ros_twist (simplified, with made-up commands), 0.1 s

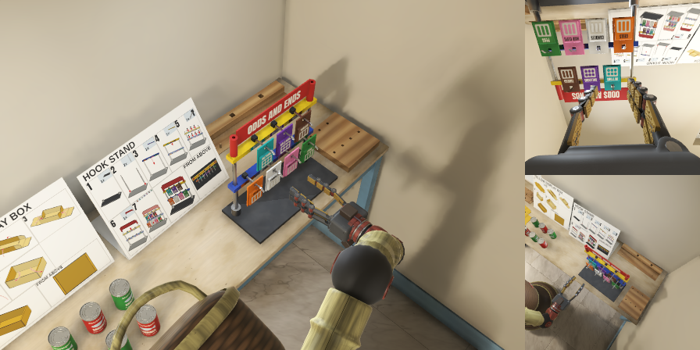R 519 -346 243, 97 22 1, -22 97 0, 62. Base. Camera -220 281 1481, 53 -35 -78, -54 -84 1

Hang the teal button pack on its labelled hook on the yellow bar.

finished: true
